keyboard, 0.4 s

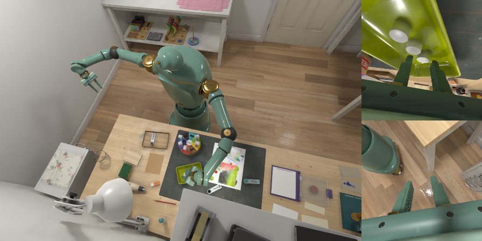R -735 1125 883, 44 82 -36, -64 0 -77, 34. L -81 1270 256, -53 80 28, -47 0 -88, 34. Base. Camera 2060, -8 89 46, 100 9 0

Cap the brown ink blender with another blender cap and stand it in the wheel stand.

L> f5
